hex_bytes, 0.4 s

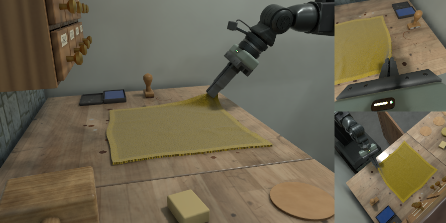R 124 226 829, -64 76 2, -11 -13 99, 3. Camera 1140, -1 32 95, 100 3 0

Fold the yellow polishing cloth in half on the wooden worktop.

9A468365045899C6A4FFF
